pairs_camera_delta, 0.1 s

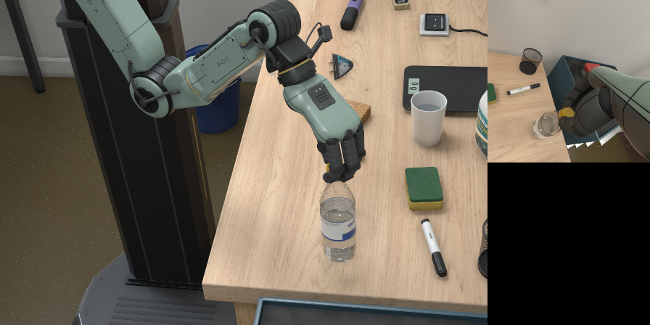R 161 -1 1393, 11 75 66, 59 48 -65, 21, tips 19 35 148, 26 74 149, 5 77 150, -16 71 145. Camera 1153, -10 -75 -66

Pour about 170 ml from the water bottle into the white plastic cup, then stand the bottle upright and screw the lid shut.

position x=+0 y=+6 z=+3 rotation rx=+2.0 ry=+14.3 rz=+13.6 grip=-15 thumb thumb_x=+2 thumb_y=+28 thumb_z=-10 index index_x=+0 index_y=-16 index_z=-6 middle middle_x=+1 middle_y=-13 middle_z=-5 ring ring_x=+0 ring_y=+0 ring_z=+0
